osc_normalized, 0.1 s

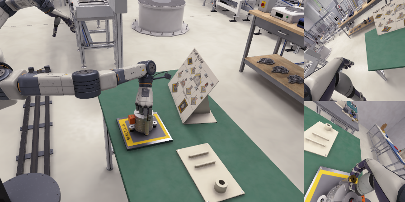R 530 -562 998, 0 0 -100, -71 -71 0, 18, tips 15 30 124, 24 62 126, 6 63 124, -10 43 56, -22 42 51. L 495 86 1226, 0 0 -100, -100 0 0, 96, tips 15 12 123, 21 -106 124, 4 -106 125, -13 -107 122, -28 -104 102. Camera -127 -1220 1714, 60 58 -56, 71 -70 4

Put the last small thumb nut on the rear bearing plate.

[-0.001, 0.000, 0.000, -0.002, -0.001, 0.025, 0.94, -0.006, -0.037, 0.012, 0.005, 0.022, 0.008, 0.000, 0.017, 0.008, 0.000, 0.000, 0.000, 0.000, 0.000, 0.000, 0.000, 0.000, 0.000, 0.000, 0.000, 0.000, -1.00, 0.000, 0.000, 0.000, 0.000, 0.000, 0.000, 0.000, 0.000, 0.000, 0.000, 0.000, 0.000, 0.000, 0.000, 0.000]
